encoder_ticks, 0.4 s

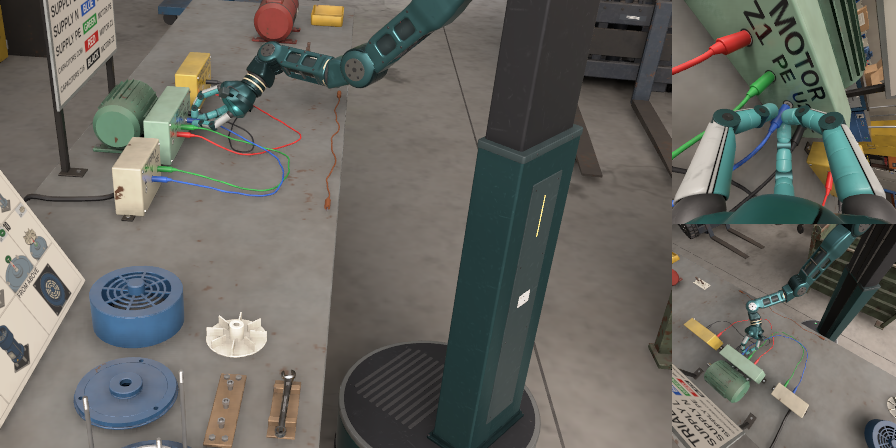R joints -11 36 52 49 -81 5, 658 261 59, 65 58 -49, 76 -48 43, 10, tips 0 -17 152, 5 3 147, -15 9 152. Torso joints 713. Base. Camera -839 1388 815, 58 -65 -49, -72 -69 5
1926,2463,2645,2603,1127,2108,10,0,-17,152,5,3,147,-15,9,152,713,0,0,2048

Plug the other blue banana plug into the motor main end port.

1946,2411,2605,2729,1241,1908,10,0,-17,152,5,3,147,-15,8,152,713,0,0,2048
